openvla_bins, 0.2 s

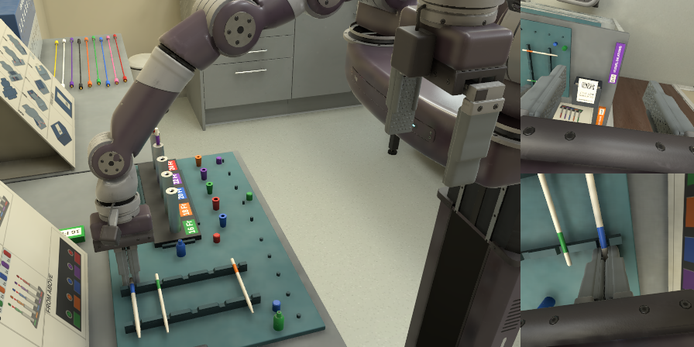R -222 178 865, 4 92 39, -95 15 -25, 6. L 163 -28 491, -1 85 53, 30 51 -81, 94. Base. Camera 644, 1 -84 -54

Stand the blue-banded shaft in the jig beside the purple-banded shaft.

128 128 128 128 128 128 0 128 128 128 128 128 128 255 128 128 128
